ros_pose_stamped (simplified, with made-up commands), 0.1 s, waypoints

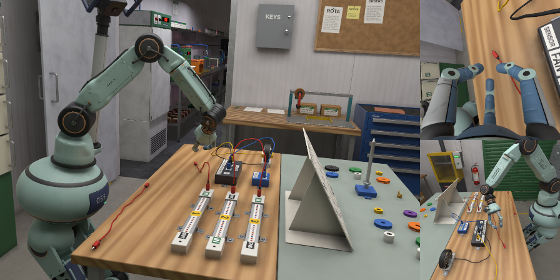R 368 329 116, -35 63 -69, 47 -52 -72, 28, tips 0 -22 146, 19 11 147, -19 11 146. Base. Camera 754 -1245 561, -21 95 -25, 97 23 5
pose: {position: {x: 0.3679, y: 0.3288, z: 0.1162}, orientation: {x: -0.868, y: -0.301, z: 0.067, w: 0.389}}
gripper: {position: 0.0280}
thumb: {thumb_x: 0.0000, thumb_y: -0.0221, thumb_z: 0.1465}
index: {index_x: 0.0191, index_y: 0.0108, index_z: 0.1466}
middle: {middle_x: -0.0191, middle_y: 0.0108, middle_z: 0.1464}
base: {forward: 0.0000, left: 0.0000, turn_left: 0.000}

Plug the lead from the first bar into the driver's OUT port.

pose: {position: {x: 0.3647, y: 0.3468, z: 0.0927}, orientation: {x: -0.882, y: -0.250, z: 0.081, w: 0.391}}
gripper: {position: 0.0279}
thumb: {thumb_x: 0.0000, thumb_y: -0.0219, thumb_z: 0.1464}
index: {index_x: 0.0194, index_y: 0.0104, index_z: 0.1466}
middle: {middle_x: -0.0187, middle_y: 0.0103, middle_z: 0.1468}
base: {forward: 0.0001, left: -0.0001, turn_left: 0.000}
